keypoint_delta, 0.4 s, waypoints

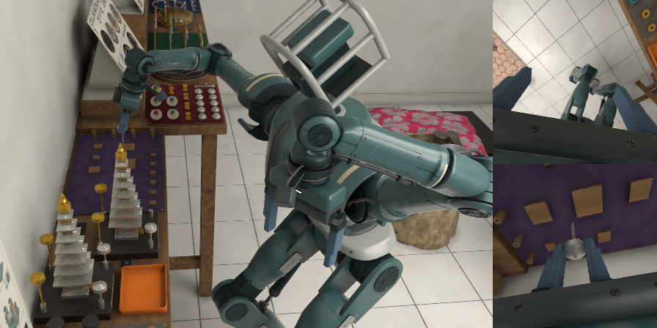R -312 809 1400, -28 96 -4, 15 0 -99, 26. L 119 586 679, -1 100 -3, -74 2 67, 110. Base. Camera 923, 3 55 84, 100 -6 0

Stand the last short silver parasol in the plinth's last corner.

R559499372504500456506499511 B500500500
